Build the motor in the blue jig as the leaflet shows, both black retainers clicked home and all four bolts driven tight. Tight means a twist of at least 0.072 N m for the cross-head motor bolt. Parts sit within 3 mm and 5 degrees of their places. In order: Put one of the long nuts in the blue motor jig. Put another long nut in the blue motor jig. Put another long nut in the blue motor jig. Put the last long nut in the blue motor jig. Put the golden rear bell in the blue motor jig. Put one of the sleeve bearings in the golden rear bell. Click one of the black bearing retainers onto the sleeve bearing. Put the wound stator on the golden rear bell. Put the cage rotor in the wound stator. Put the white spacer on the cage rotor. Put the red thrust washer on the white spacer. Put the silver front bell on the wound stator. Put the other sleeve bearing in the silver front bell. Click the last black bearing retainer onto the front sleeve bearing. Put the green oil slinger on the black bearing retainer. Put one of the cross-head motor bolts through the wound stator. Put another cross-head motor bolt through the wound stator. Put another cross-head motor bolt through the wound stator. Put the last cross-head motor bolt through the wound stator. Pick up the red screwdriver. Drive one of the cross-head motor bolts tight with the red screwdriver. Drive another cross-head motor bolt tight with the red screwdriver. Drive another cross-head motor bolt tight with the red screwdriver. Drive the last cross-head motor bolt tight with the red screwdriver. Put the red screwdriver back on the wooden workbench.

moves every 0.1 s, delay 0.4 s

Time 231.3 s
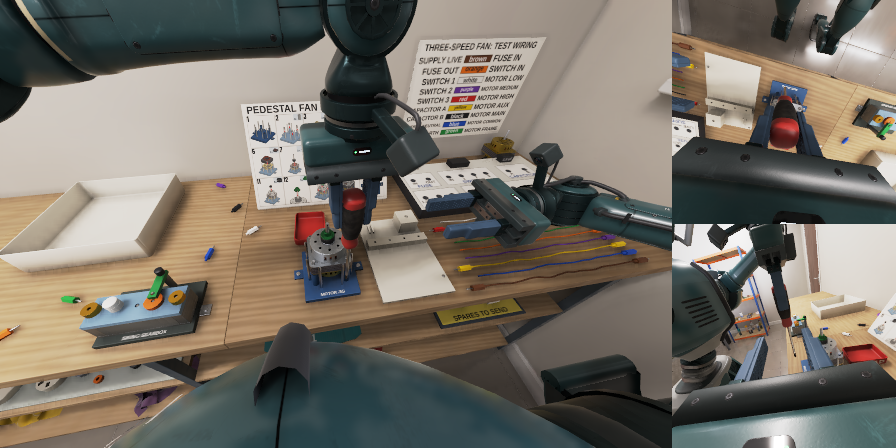C544 R538557312401500484484500599048e632539260 L506555307500600500402500481029e432504295 E490545

L476495516500469500500
L474500517500469501500e482494492
L475503517500469501500e484495492
L481509513500469500500e487498494
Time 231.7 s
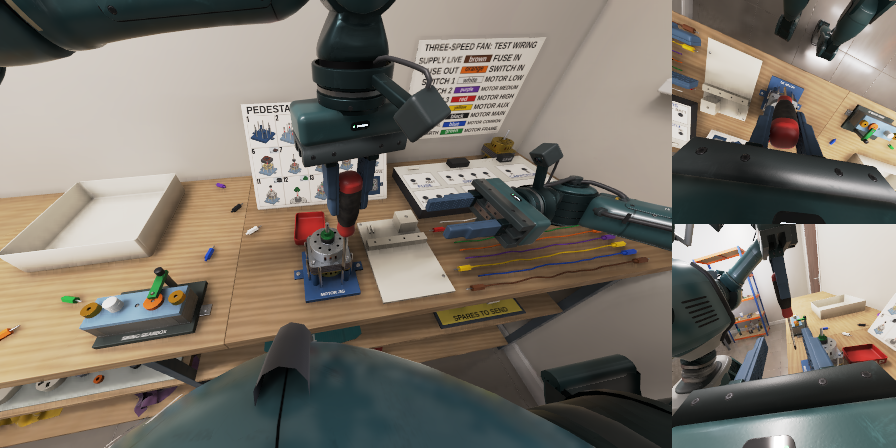C544 R538557312401500484484500599048e632539260 L503548310500600499410500456029e428500293 E490545

L488514508500471500500
L494512504500482500500
L498508501
L500505500500499500500
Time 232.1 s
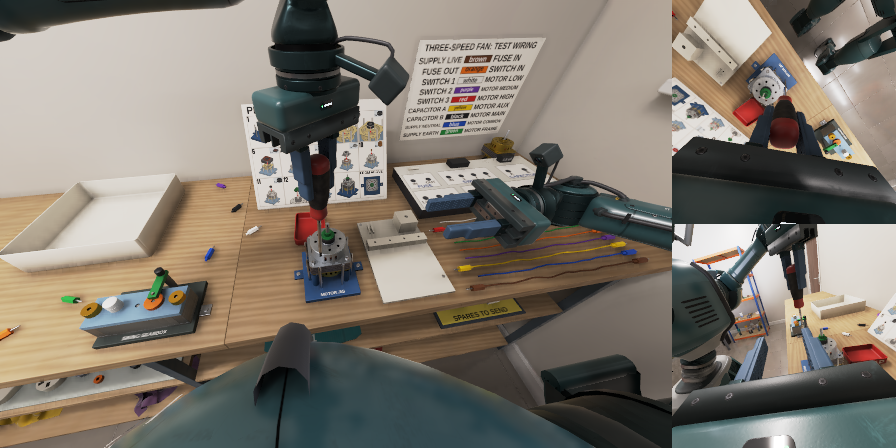C544 R538557312401500484484500599048e632539260 L492548318500600500440500420029e421499290 E490545

hold
hold
hold
hold
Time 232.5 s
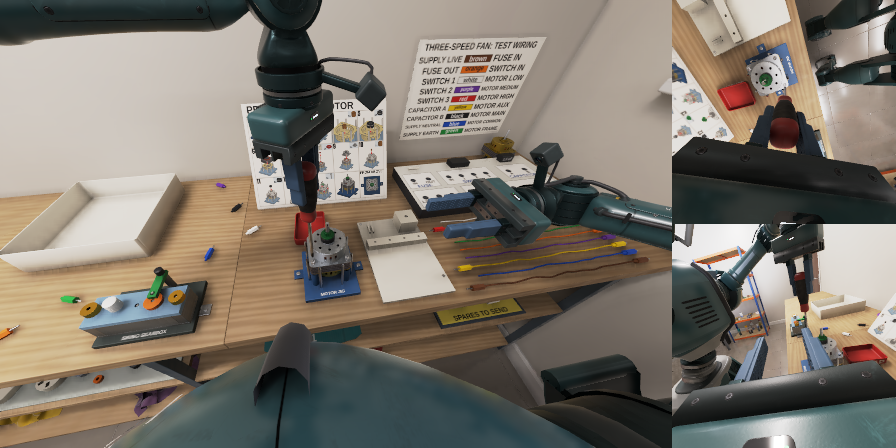C544 R538557312401500484484500599048e632539260 L490553319500600499459500409029e420499290 E490545

L501502500500485500500
L501504500500470500500
L500504500500465500500
L499502500500468500500
L499502501500480500500
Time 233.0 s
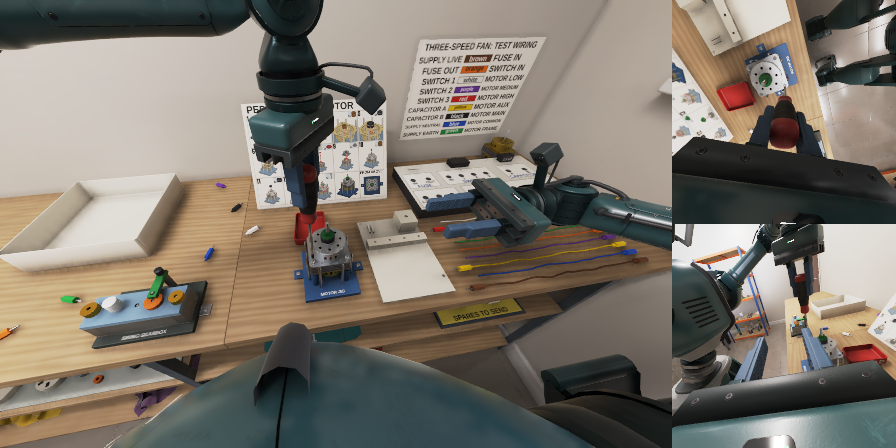C544 R538557312401500484484500599048e632539260 L490554319500600499468500405029e420499290 E490545

L500504500
L500505500500499500500
L500506500e501499500
L500504500
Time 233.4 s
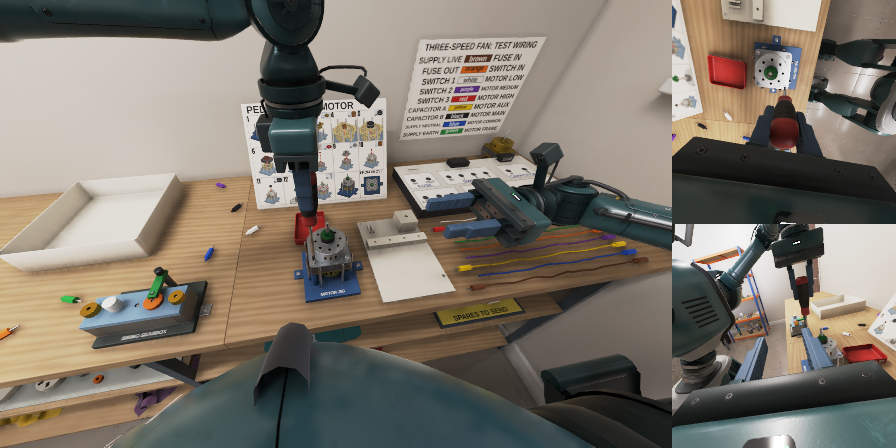C544 R538557312401500484484500599048e632539260 L489555319500600500511500401029e420497288 E490545

hold
hold
L501503500500524500500
L501503499500548500500
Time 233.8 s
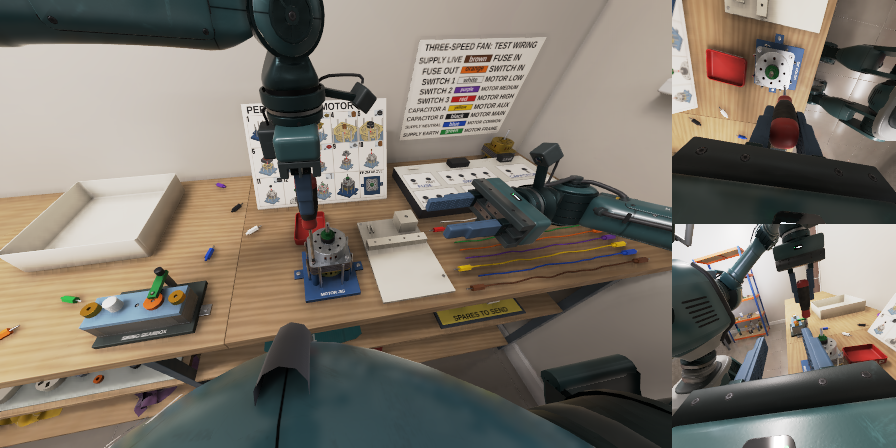C544 R538557312401500484484500599048e632539260 L489557319500600500512500401029e421497288 E490545

L501503499500557499500e496515508
L500503499500557499500
L501503499500558500500
L501503499500558500500
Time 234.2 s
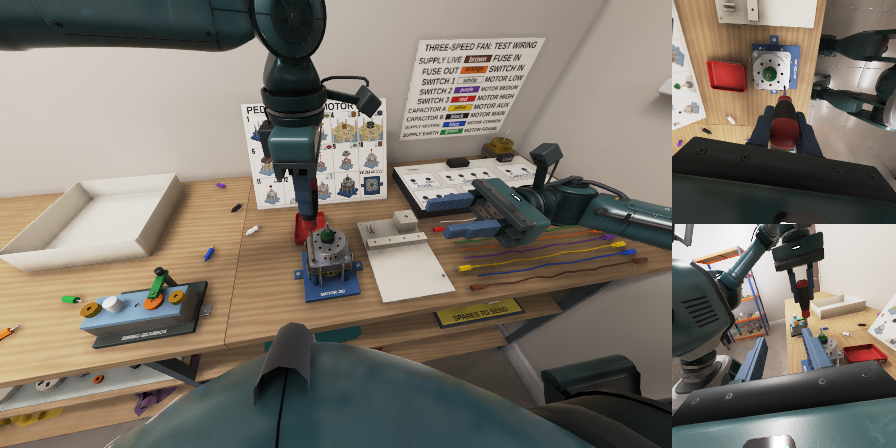C544 R538557312401500484484500599048e632539260 L490557319499600500478500403029e420500290 E490545

L500503499500558500500e498513505
L499503498500558500500
L499503498500558500500
L499503499500558500500e498513505
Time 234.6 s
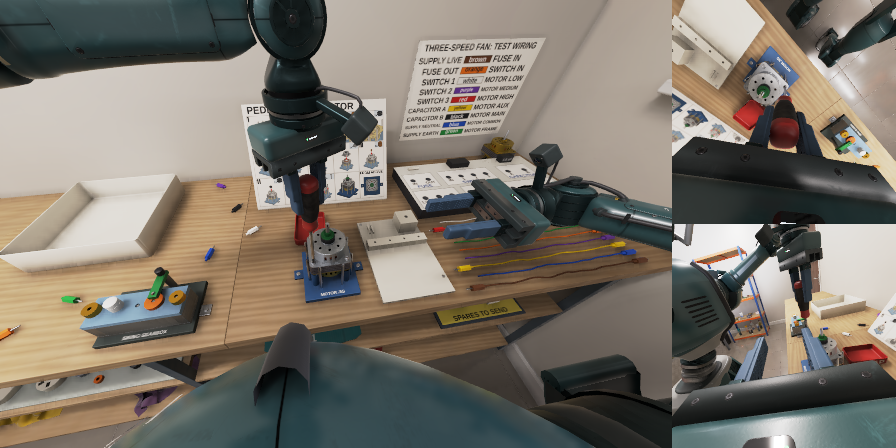C544 R538558312401500484484500599048e632539260 L490557319499600500412499453029e419506293 E490545

L498503499499557500500
L498503500500557500500
L498503500500558500500e497512503
L498503500500558500500
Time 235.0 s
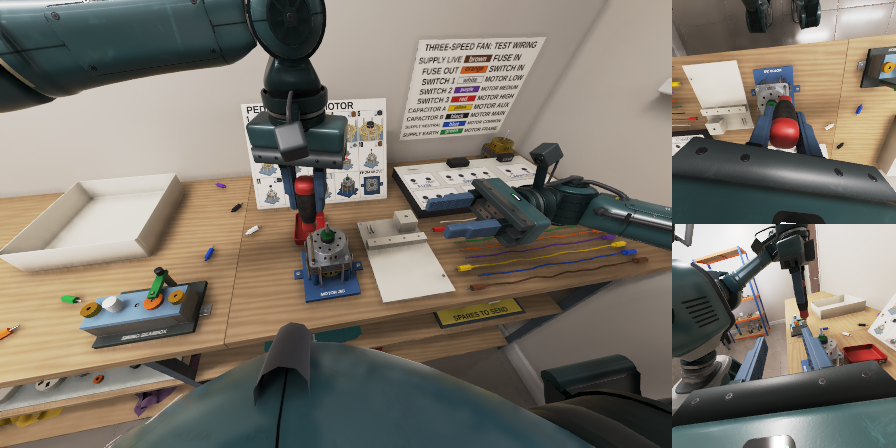C544 R538557312401500484484500599048e632539260 L490557318499600500407499536029e419511295 E490545

L498503500500558500500
L498503501500558500500
L498503501500558500500e499501500
L498503501500558500500e498496498
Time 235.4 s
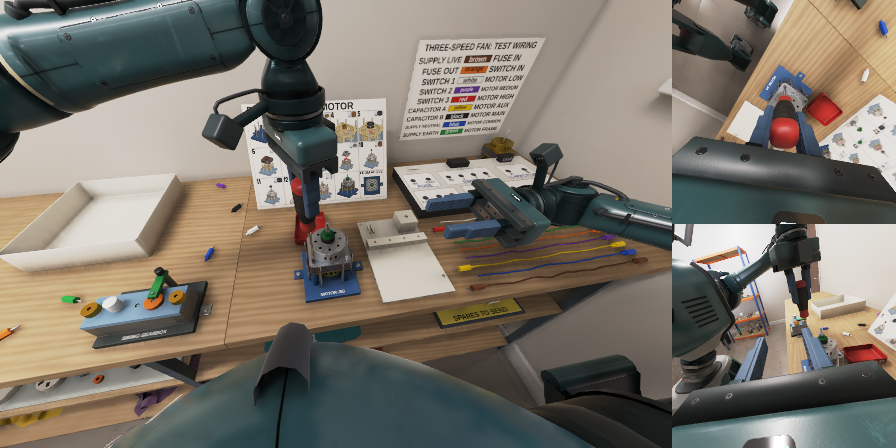C544 R538557312401500484484500599048e632539260 L489557318500600500466500594029e418515296 E490545

L498503501500558500500
L499503502500558500500e501505502
L499503502500558500500e499498499
L499503502500554500500
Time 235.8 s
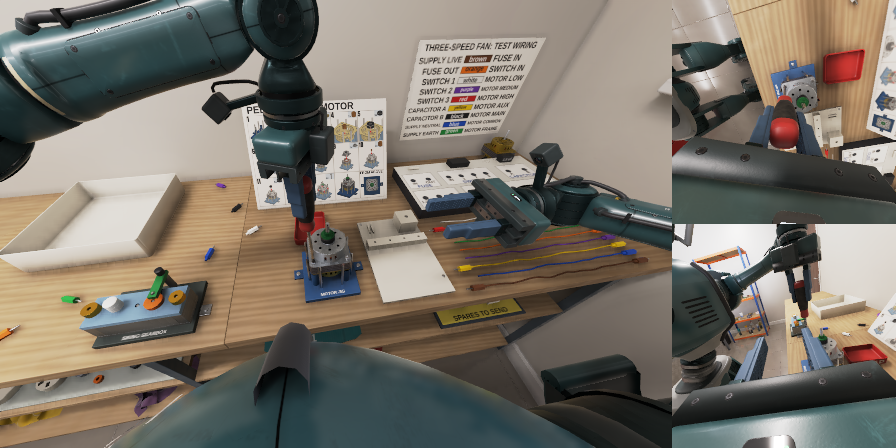C544 R538557312401500484484500599048e632539260 L489557318500600500548500587029e417517297 E490545

L499503501500534500500
L500503501500513500500
hold
hold
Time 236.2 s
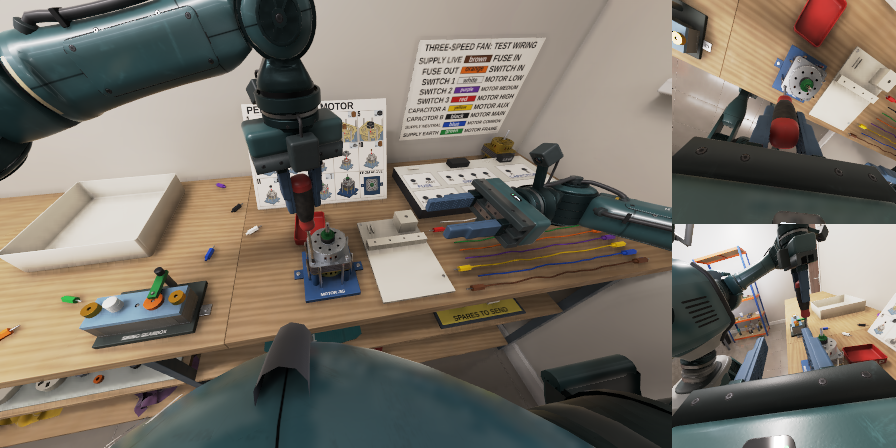C544 R538557312401500484484500599048e632539260 L488557319500600500597500523029e417518297 E490545

L499500500
L499497500500496500500e501494499
L499495499500476500500e499490497
L500496499500455501500e499488496
L501499498499445500500e499489496
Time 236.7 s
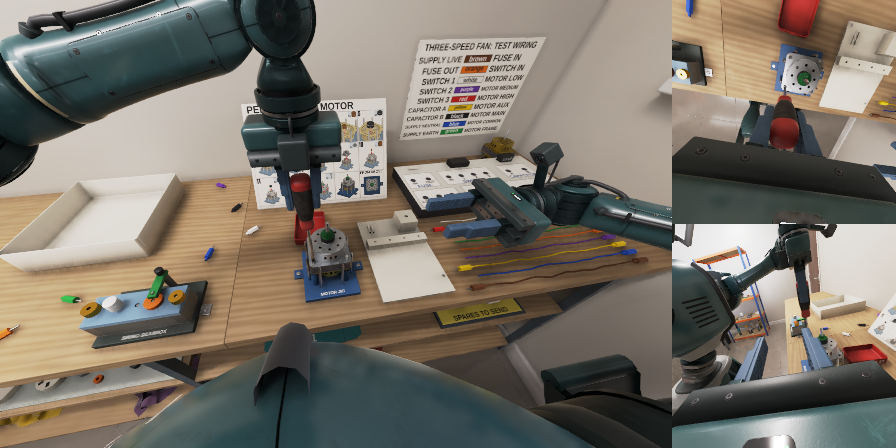C544 R538557312401500484484500599048e632539260 L488557319500600500599500512029e418518297 E490545

L501499498499444500500
L501499499500443500500
L501500499500443500500e501487495
L502500499499443500500
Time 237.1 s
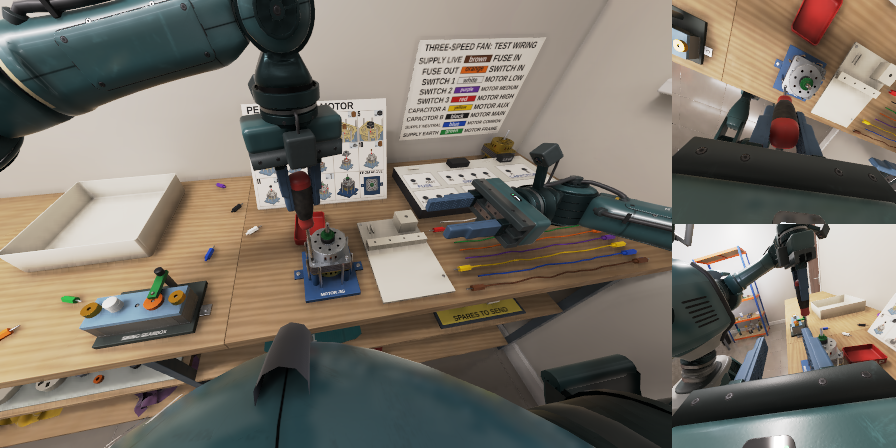C544 R538557312401500484484500599048e632539260 L488556318500600500584500554029e417514296 E490545

L502500499499443500500
L502500500500443500500e502486495
L501500500500444500500
L502500500500444500500
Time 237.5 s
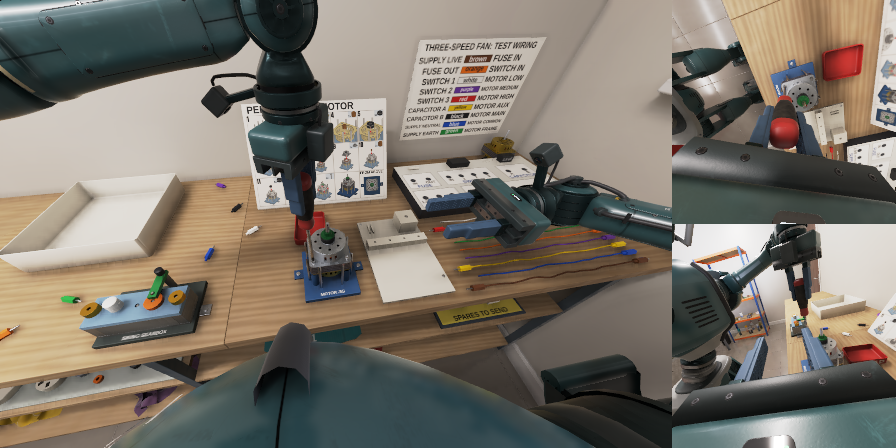C544 R538557312401500484484500599048e632539260 L489556318500600500514500599029e418509294 E490545

L502500500499443500500e504486494
L501499501499443500500
L501499501500443500500e505484492
L501500502500443500500
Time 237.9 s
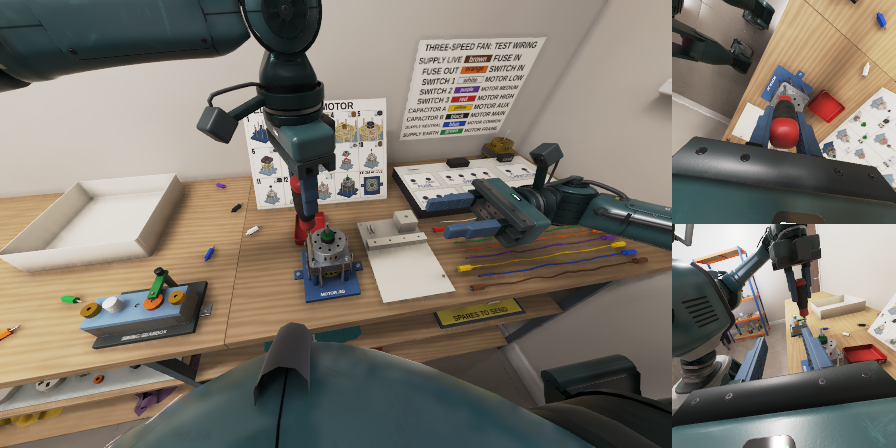C544 R538557312401500484484500599048e632539260 L489556318500600500435500576029e419504292 E490545

L501500502500443500500
L500500501499443500500e506484491
L500500501499443500500
L499500501500443500500
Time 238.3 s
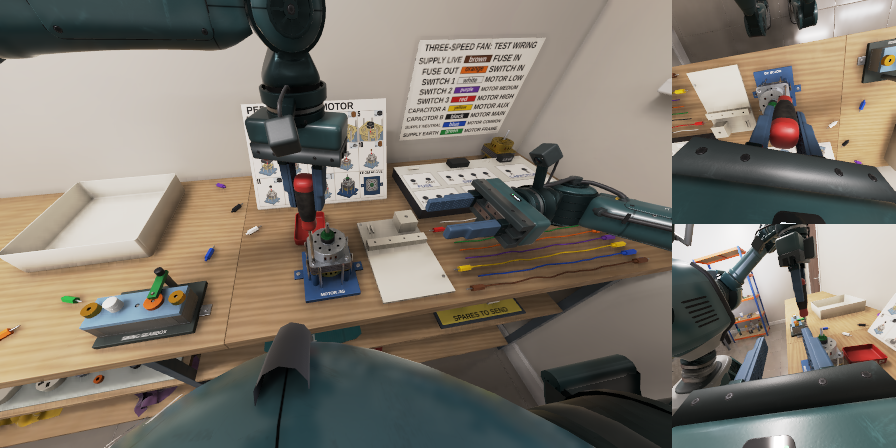C544 R538557312401500484484500599048e632539260 L490556318500600500400500500029e421497289 E490545

L499500501500444500500e508484490
L499500501500444501500
L499500501500447501500
L499503501500467500500e506491493
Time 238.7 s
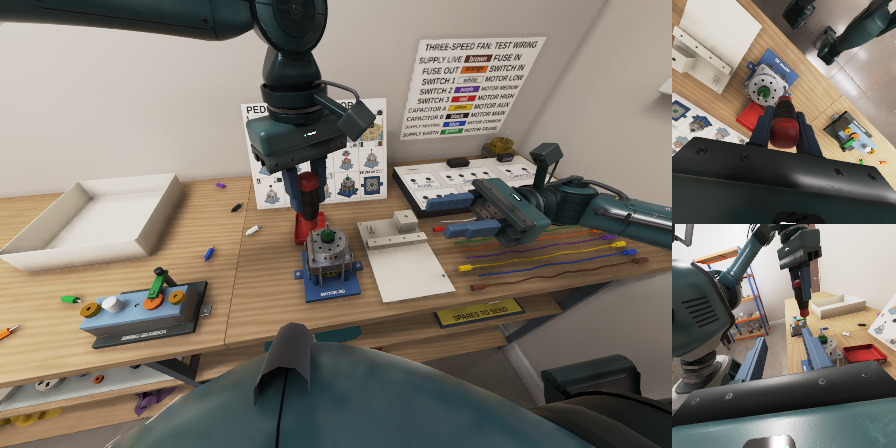C544 R538557312401500484484500599048e632539260 L490556319500600499434499424029e423491285 E490545

L499506500500492500500
L500505499500522500500
L501503499500545500500
L501503499499556499500e491517512
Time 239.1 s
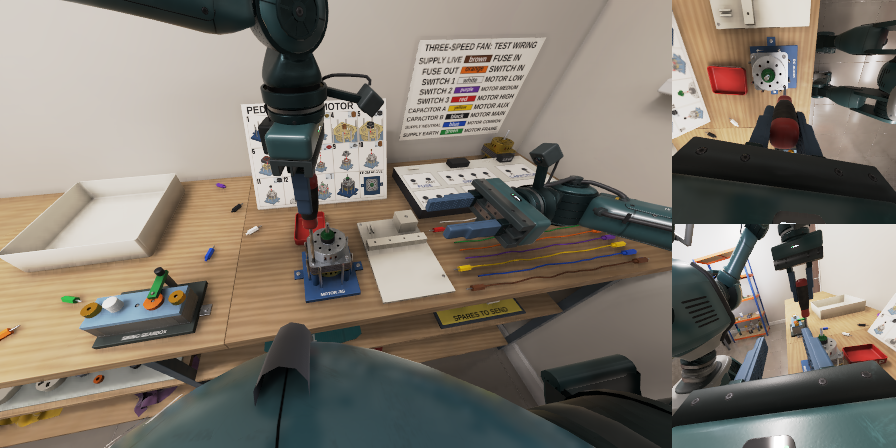C544 R538557312401500484484500599048e632539260 L489556319500600500507500400029e426485281 E490545

L501503499499558499500
L501503498500558500500
L501503498500558500500e493517510
L500503499499558499500
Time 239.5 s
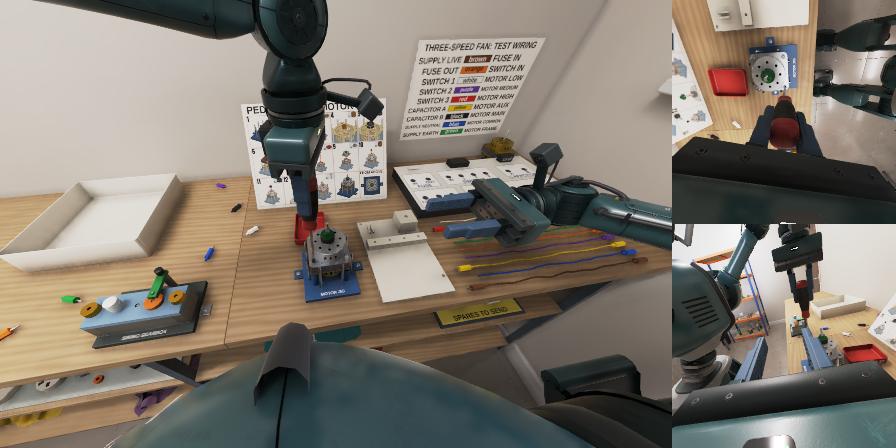C544 R538557312401500484484500599048e632539260 L490557319499600500468500405029e424489284 E490545

L499503499499558499500e493517509
L499503498500558499500
L499503498500558500500
L499503499500559500500e495516507
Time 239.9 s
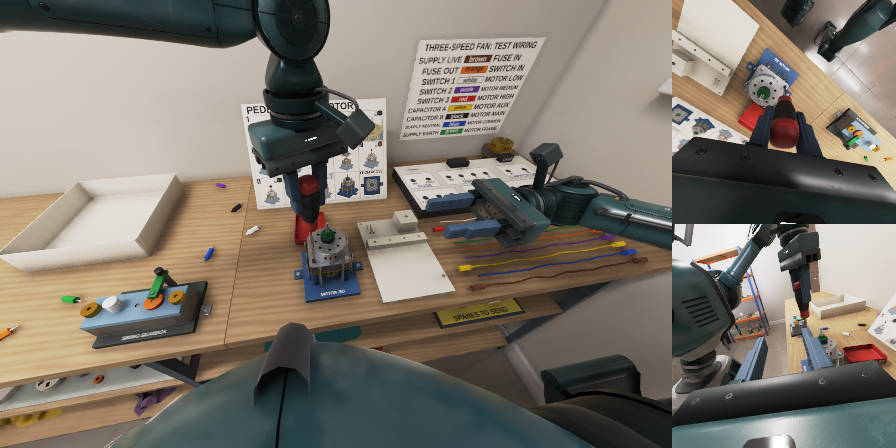C544 R538557312401500484484500599048e632539260 L490557318499600500407499462029e421496288 E490545

L498503500499558500500
L498503500499558500500
L498503500500558500500e496515506
L497503500500558500500
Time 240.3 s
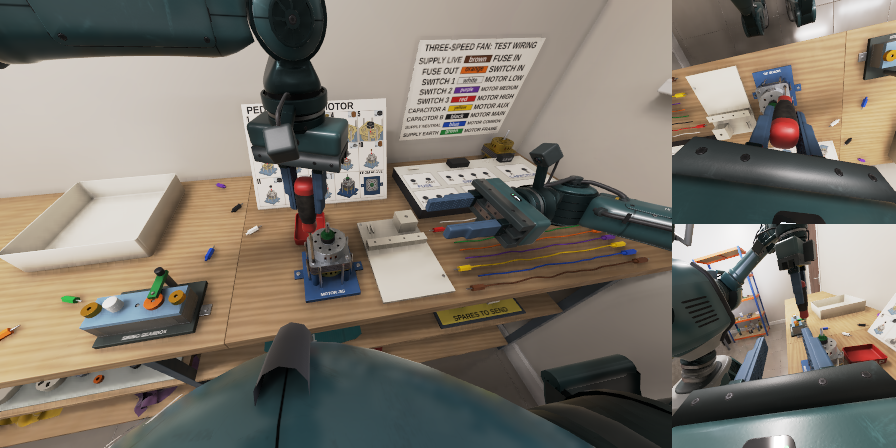C544 R538557312401500484484500599048e632539260 L490557318499600501411499545029e419503291 E490545

L497503500500558500500e496515505
L498503501500558500500
L498503501500558500500e499512504
L498503502500558500500
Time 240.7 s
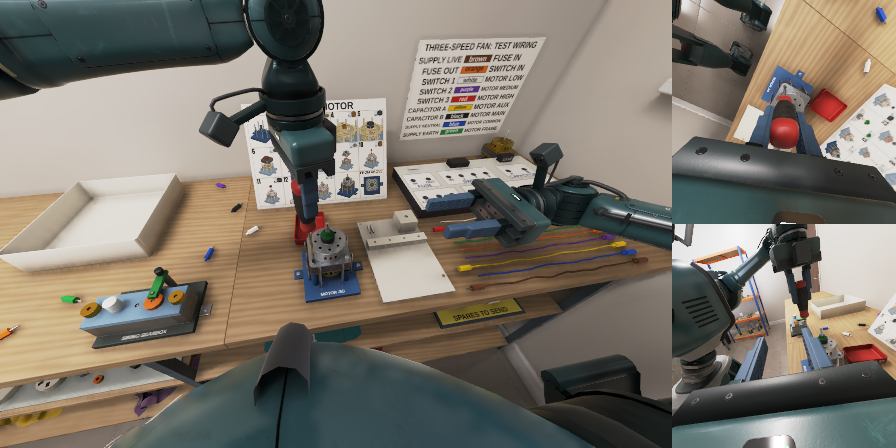C544 R538557312401500484484500599048e632539260 L489557318499600500476499597029e418509294 E490545

L499503502500559500500
L499503502500559501500e500512504
L499503502500554501500
L499503501500534500500
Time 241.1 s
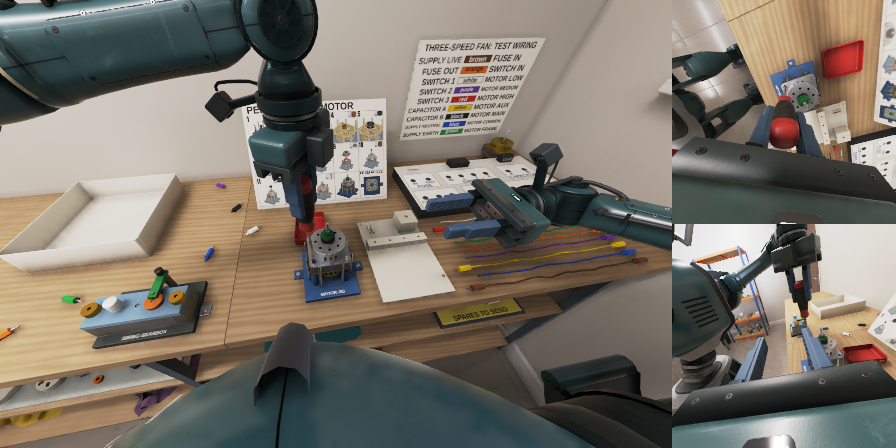C544 R538557312401500484484500599048e632539260 L489557318500600501557499582029e417514295 E490545

L499503501500513500500
hold
hold
L499500500
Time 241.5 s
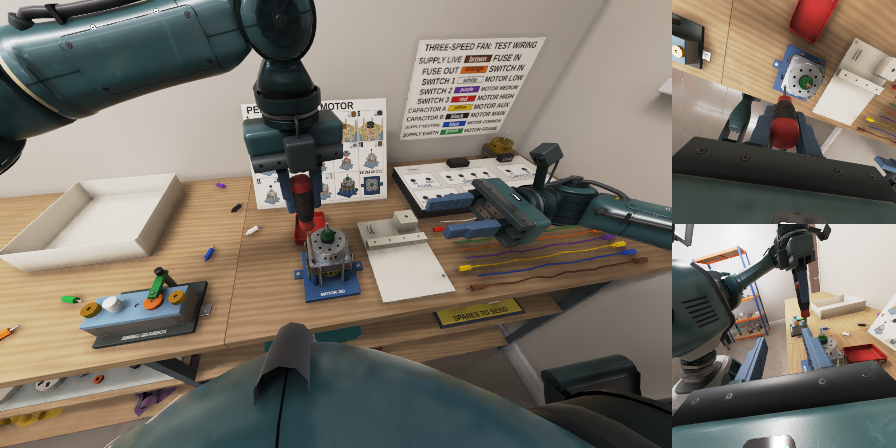C544 R538557312401500484484500599048e632539260 L488557318500600500599500517029e417518297 E490545

L499497500500496501500
L499495500499476501500
L500496499499455501500e499488496
L501498498500446500500e499486495
L501499498500444500500
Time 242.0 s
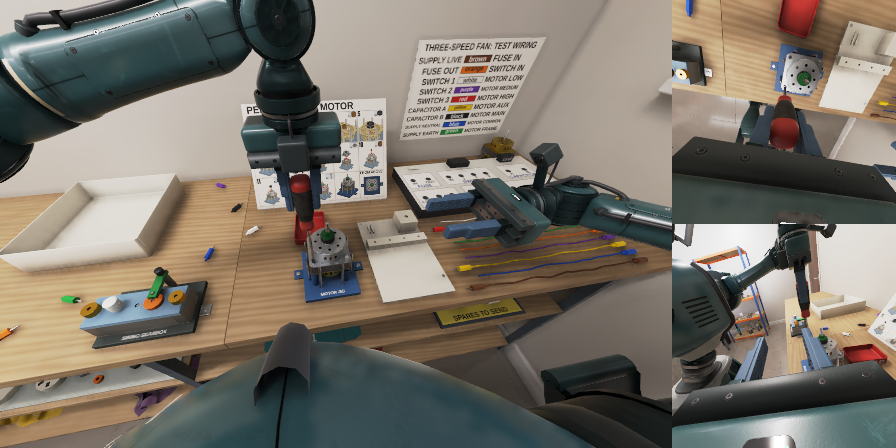C544 R538557312401500484484500599048e632539260 L488557318500600500599500512029e417518297 E490545

L501500499500443500500e499489496
L501500499500443500500
L501500499500443500500e501487495
L501500499499443500500
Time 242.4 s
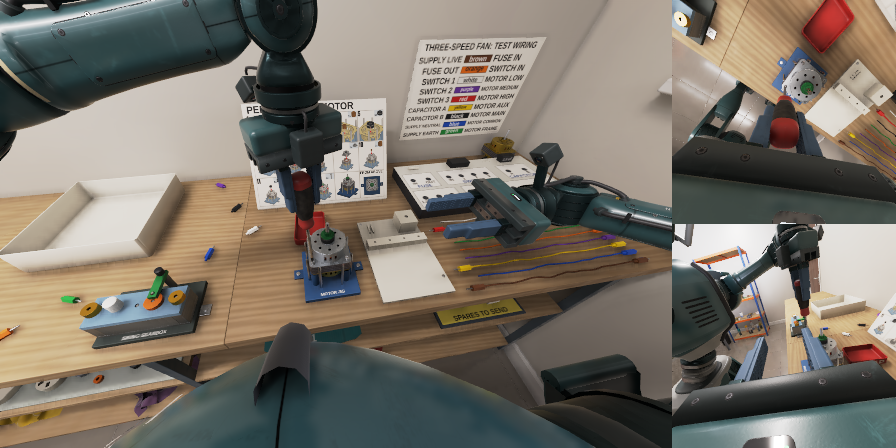C544 R538557312401500484484500599048e632539260 L488556318500600500571500570029e417513295 E490545

L502499500499443500500e502486494
L502500500500443500500
L502500500500443500500
L502500501500444500500e504486494
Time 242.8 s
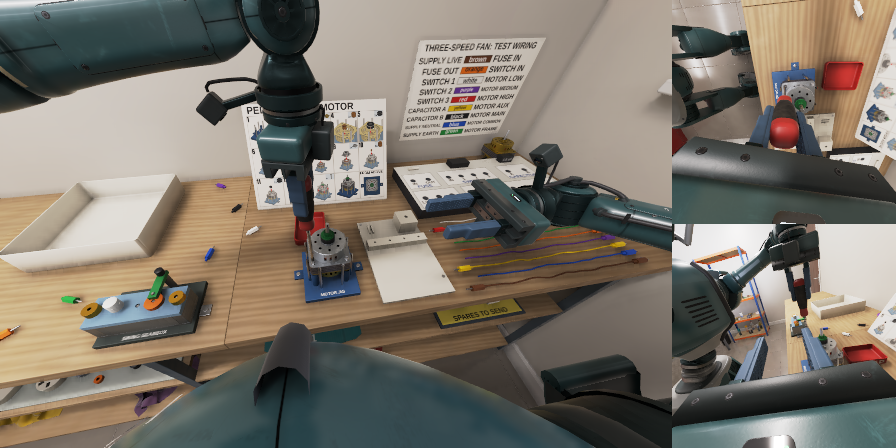C544 R538557312401500484484500599048e632539260 L489556317500600500493500600029e418508293 E490545

L501500502500444500500
L501500501500443500500e505485493
L501500501499443500500
L501499501499443500500e506484492
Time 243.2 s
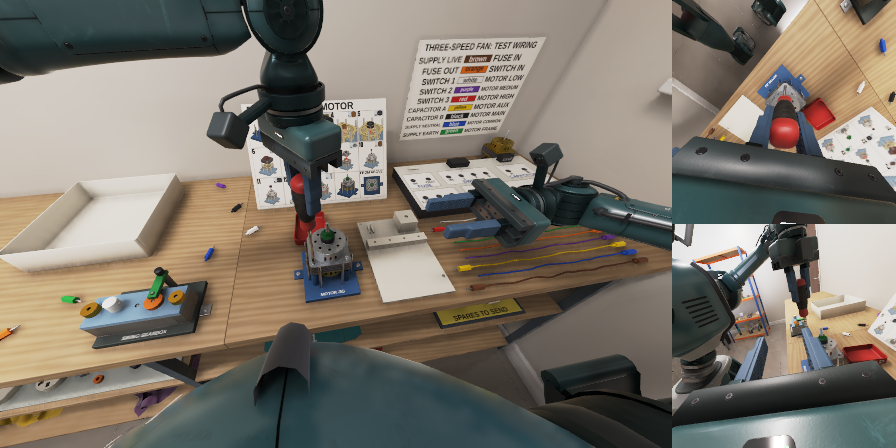C544 R538557312401500484484500599048e632539260 L490556318500600500420500560029e419502291 E490545

L500500501500443500500
L500500502500443500500
L499500502500444500500e508484489
L499500501500444500500
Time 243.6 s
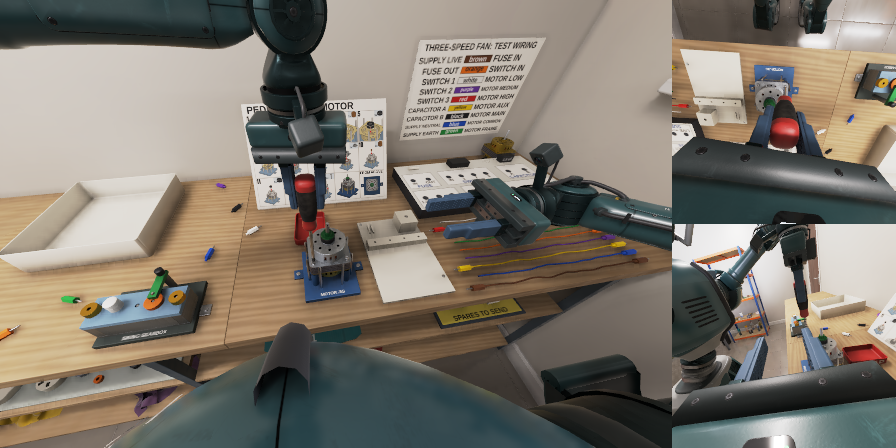C544 R538557312401500484484500599048e632539260 L490556318500600499402500479029e421495288 E490545

L499499500500443500500
L499500500499447500500e510484489
L499503501499467500500
L500506500500492501500
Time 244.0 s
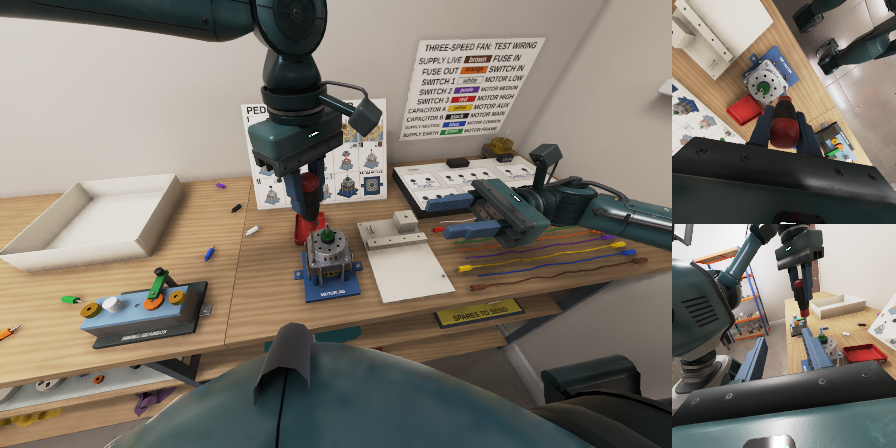C544 R538557312401500484484500599048e632539260 L490556319500600500451500413029e424488283 E490545

L501505499500522500500
L501503499500545499500
L501503499500556499500e490518512
L501503499500558499500
